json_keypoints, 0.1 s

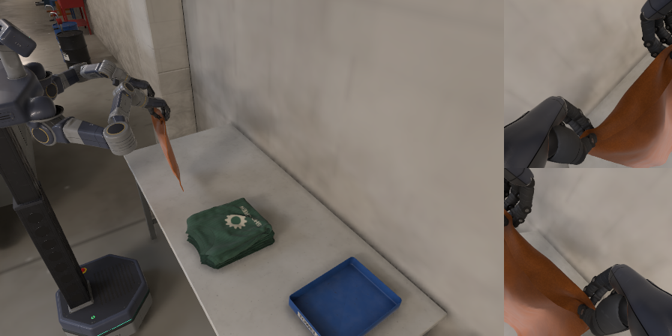R 521 -95 493, 20 5 -98, 95 25 21, 3, tips 19 43 122, 23 61 126, 4 60 126, -13 53 122, -28 55 109. L 521 112 493, 20 -5 -98, -94 25 -21, 0, tips 19 -48 121, 19 -62 126, 4 -56 125, -13 -52 121, -27 -54 109. Base. Camera 165 -1533 1231, 41 70 -59, 86 -51 -1
{"right": {"points": [497.5, -100.9, 610.1, 510.6, -97.8, 490.3, 532.3, -92.0, 495.1], "thumb": [18.8, 42.5, 121.9], "index": [22.7, 60.7, 126.0], "middle": [4.0, 60.4, 126.0], "ring": [-12.6, 53.1, 121.8], "little": [-27.8, 54.5, 108.9]}, "left": {"points": [496.2, 118.4, 610.6, 511.1, 114.4, 491.2, 530.0, 109.3, 495.4], "thumb": [18.8, -47.7, 121.1], "index": [19.5, -62.5, 126.4], "middle": [4.1, -56.4, 124.6], "ring": [-12.7, -52.2, 121.5], "little": [-27.2, -54.0, 108.9]}, "base": [0.0, 0.0, 0.000]}

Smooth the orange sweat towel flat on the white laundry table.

{"right": {"points": [498.9, -101.3, 609.7, 513.2, -97.8, 490.2, 532.1, -92.7, 494.3], "thumb": [19.7, 69.0, 107.9], "index": [20.1, 39.9, 117.6], "middle": [4.4, 49.0, 120.5], "ring": [-12.5, 53.3, 121.6]}, "left": {"points": [497.6, 117.8, 610.1, 512.4, 114.0, 490.7, 531.3, 108.9, 494.9], "thumb": [19.0, -70.4, 108.1], "index": [19.7, -39.1, 117.1], "middle": [4.4, -49.0, 121.3], "ring": [-12.7, -52.1, 121.4], "little": [-27.1, -54.0, 108.9]}, "base": [-0.2, 0.2, 0.000]}
